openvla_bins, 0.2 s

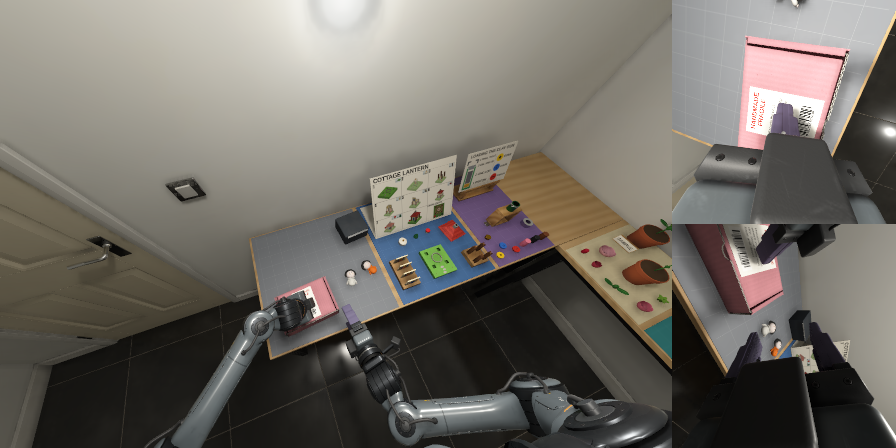R 42 300 722, -36 -43 83, -19 -83 -52, 70. L -100 289 818, 17 19 97, 39 89 -24, 0. Base. Camera 949, 0 -52 -85

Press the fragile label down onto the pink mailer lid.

137 122 124 116 132 125 189 133 141 128 128 128 128 0 128 128 128
